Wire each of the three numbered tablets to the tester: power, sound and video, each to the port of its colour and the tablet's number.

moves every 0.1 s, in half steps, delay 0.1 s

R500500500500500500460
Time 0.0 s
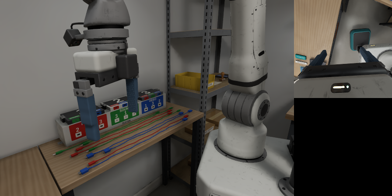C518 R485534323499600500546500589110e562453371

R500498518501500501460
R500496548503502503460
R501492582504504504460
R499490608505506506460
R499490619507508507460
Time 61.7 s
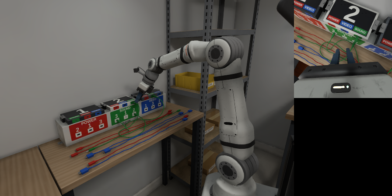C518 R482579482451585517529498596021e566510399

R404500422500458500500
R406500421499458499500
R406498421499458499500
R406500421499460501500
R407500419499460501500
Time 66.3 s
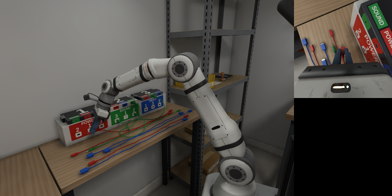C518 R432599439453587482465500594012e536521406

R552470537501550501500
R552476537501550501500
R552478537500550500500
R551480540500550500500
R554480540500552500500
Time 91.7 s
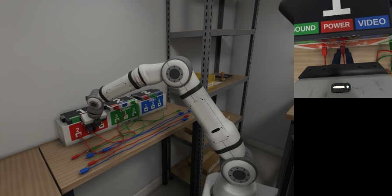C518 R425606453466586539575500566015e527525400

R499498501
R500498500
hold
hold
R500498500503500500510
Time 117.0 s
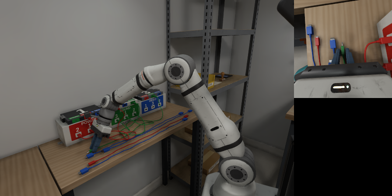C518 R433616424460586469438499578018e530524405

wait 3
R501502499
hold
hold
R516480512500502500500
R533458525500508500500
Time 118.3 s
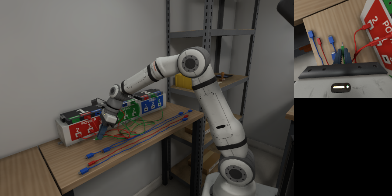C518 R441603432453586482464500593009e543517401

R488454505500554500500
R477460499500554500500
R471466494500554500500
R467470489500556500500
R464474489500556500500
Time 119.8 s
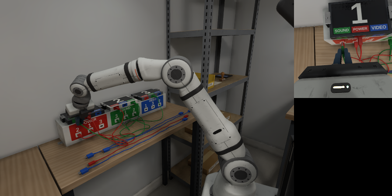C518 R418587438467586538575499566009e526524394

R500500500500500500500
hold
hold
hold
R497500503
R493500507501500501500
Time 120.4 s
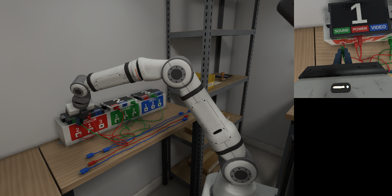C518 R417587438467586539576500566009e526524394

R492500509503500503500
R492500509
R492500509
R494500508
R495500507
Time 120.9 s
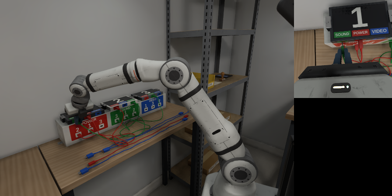C518 R415587440466585539576500566009e525525394

R495498507
R494500508
R492500509
R491502511
R491502511
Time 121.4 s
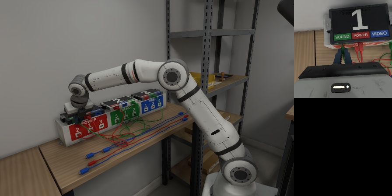C518 R414587442466585539575500566009e523526395

R488502513
R486502515
R486504518
hold
hold
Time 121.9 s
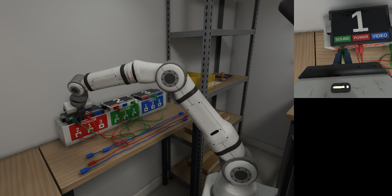C518 R413587443467586539576500565009e521528396

R495502507
R499500501
hold
hold
R499500501501498501518
hold
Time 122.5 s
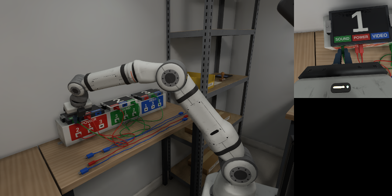C518 R413587443466585539576500565009e522527396

hold
hold
R501498499
hold
R503498497
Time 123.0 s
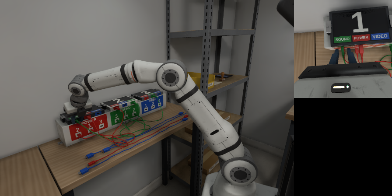C518 R413587443465585539575500566027e522527396

R515488481500496500500
R529476463500490500500
R540470454500474500500
R538476456499458499500
R534480457499450499500
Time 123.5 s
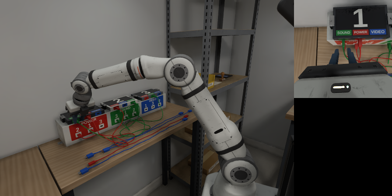C518 R418583436462585536568500573027e530521393

R529484458500448500500
R529488461500448500500
R528492462499450499500
R528498462500450497500
R526504463500448497500
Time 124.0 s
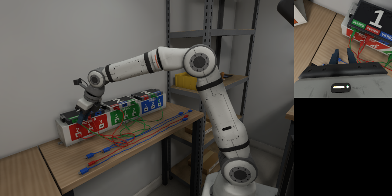C518 R427579425450585514527500596027e544515391

R522516467499448499500
R519530473499448499500
R514540480500448500500
R511544485500450500500
R508548491499450499500
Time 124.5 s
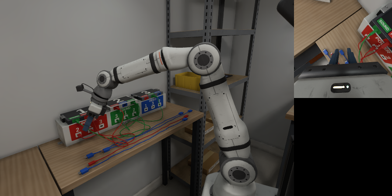C518 R432585417450586490479499598027e547514392

R506554492499448499500
R503564495500452500500
R502570496500458500500
R501568499500474500500
R501558501
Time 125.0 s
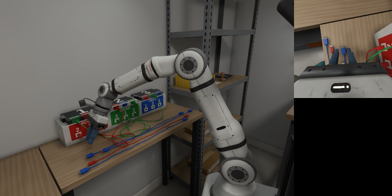C518 R434601415460586469439500579027e537519399

R501534499
hold
hold
hold
hold
R500510500500498500500
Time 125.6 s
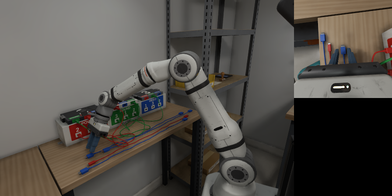C518 R434609415461586468436500577027e534521400

R500522500500494500500
R499528499
R500526500
R501520499
R500514500
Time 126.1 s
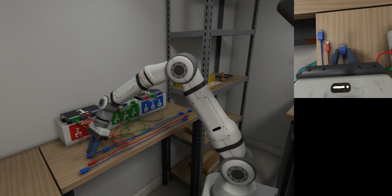C518 R433615415462586466434500575027e532522401

R500508500
hold
hold
R500502500501500499473
hold
hold
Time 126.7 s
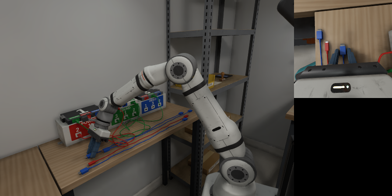C518 R433616415462586467434499575025e531522402

hold
hold
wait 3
R512474511
R523446520500502500500
R531424529499516501500
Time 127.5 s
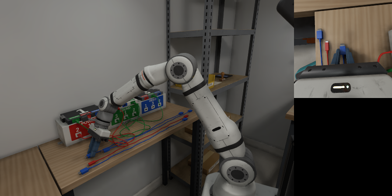C518 R434615415462587467434500575018e532522401

R531422529500532500500
R528430529500544500500
R523440525500550500500
R520448525500552497500
R520452525501552499500
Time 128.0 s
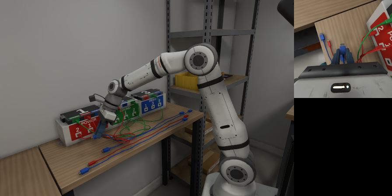C518 R442596423453586480460500592018e548514396

R517456528500552500500
R515458532500552500500
R515464538500552500500
R513470542500552500500
R508480549500554500500
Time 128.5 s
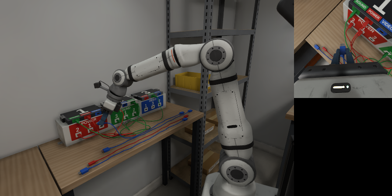C518 R447584431450586504508500600018e558511391

R502490554501554499500
R495500558501554499500
R488508559500554500500
R479516561500552500500
R472522559500550500500
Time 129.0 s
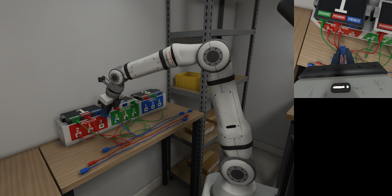C518 R446582446458586528555500584018e554512392

R469526552501536501500
R469524541501518501500
R483512523
hold
R501498499500500500500
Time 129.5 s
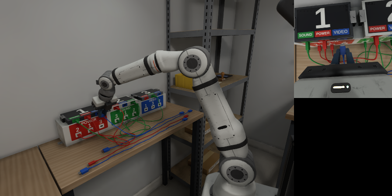C518 R439588458467586538575500566018e541517398

hold
R499500501
R496500504501500501500
R494500508
R492500509503500500500
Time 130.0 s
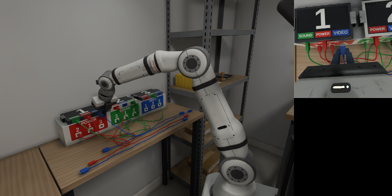C518 R439587459466586538575500566018e541517398

R492498509
R493498507501500501500
R495500507
R495500507
R494498508
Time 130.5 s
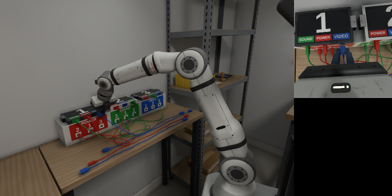C518 R437587461466585540575499566018e539518399

R492500509
R491500511
R488500513
R486502515
R486502515
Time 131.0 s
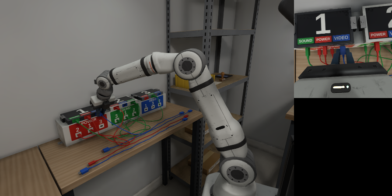C518 R436587462467586539575499566018e538519401

hold
R491502511
hold
hold
R495500507
R499500501
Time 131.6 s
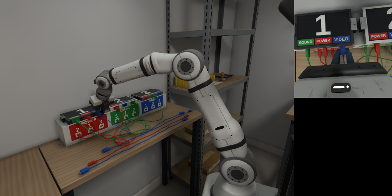C518 R436587463467586539575499566018e537519401

R500498500
hold
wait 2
R500498500501498501510
hold
hold
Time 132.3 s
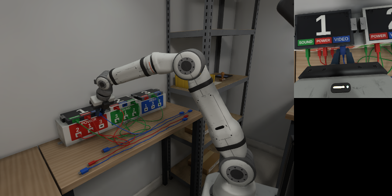C518 R436587463466585540575500566018e538519400

hold
R501500499
R513492488500502500500
R532478466500504500500
R562466461500510500500
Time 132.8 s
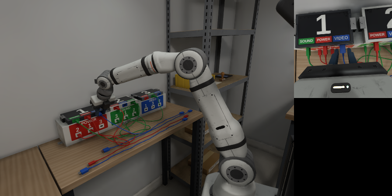C518 R437586461466585540576500565028e539518400

R592464474501520499500
R610472504501528499500
R613484537501534499500
R610494560501538499500
R608498570501540499500
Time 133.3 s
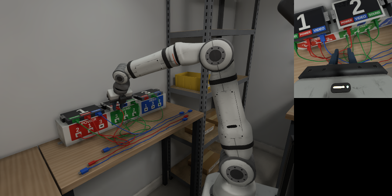C518 R463579461476584548589499546028e557511392

R609500572504542499500
R610500573504544499500
R610500573503546497500
R609500575503546497500
R608502573504546499500
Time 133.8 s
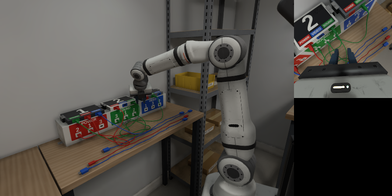C518 R493579480497583555600498508028e565509391

R609500572503548500500
R610500573503548500500
R608500573503546497500
R609500572503546497500
R608500570504546499500
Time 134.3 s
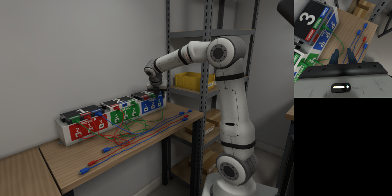C518 R522579499521582553594498466028e566510396

R608502570504544499500
R608506570503540497500
R598528565503538497500
R583560555503536500500
R557592537503530500500
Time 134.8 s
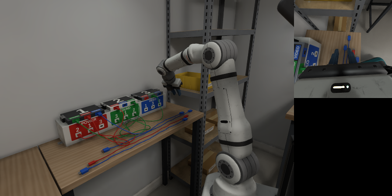C518 R550583517540580544574499433028e565513408

R531612520501526499500
R511604506501518499500
R501582501
R500548497
R500520500
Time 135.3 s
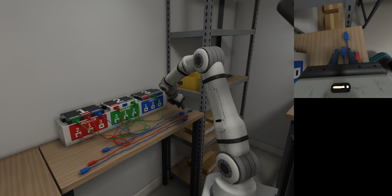C518 R556608521547580537562500422028e561519422

R500502500500500500500
hold
hold
R499506501
R497518503499504501500
R497526503
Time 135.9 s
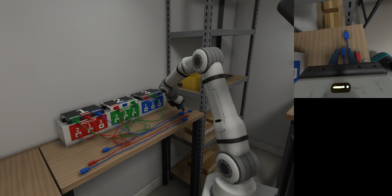C518 R556610521547580537562500421028e561519424

R500526500
R499516501
R495508507
R495506507
R497510503
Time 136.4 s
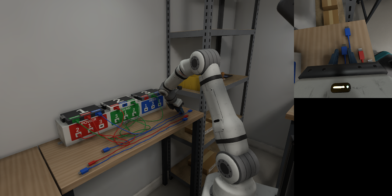C518 R555615522548580536561500421028e559521427

R500508500
R500504500
hold
hold
R500502500500500500472
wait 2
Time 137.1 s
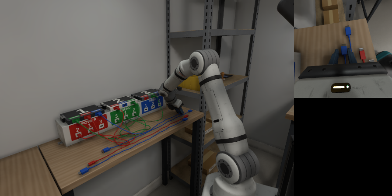C518 R555616522547580536561500420028e559522428

hold
R503502497
hold
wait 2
R491476490
R478448482497498500500
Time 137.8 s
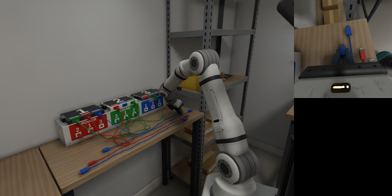C518 R555616522547580537561500421018e559522427

R466422474500486500500
R462414472500470500500
R462418472500458500500
R463428477501452501500
R463440479501450501500
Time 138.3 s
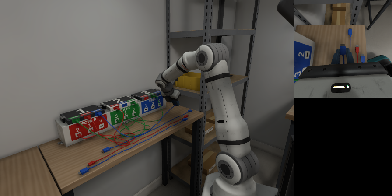C518 R546597516539580545575500434018e562515413

R461446481500450500500
R457456479500450500500
R452462479501450501500
R448472477501450501500
R445482477500450500500
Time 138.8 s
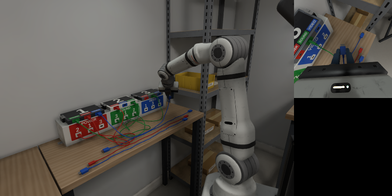C518 R535583510514580559597500476018e570510398

R442494480500450500500
R439504482501450501500
R438518491501450501500
R441532496500448500500
R447546507500448500500
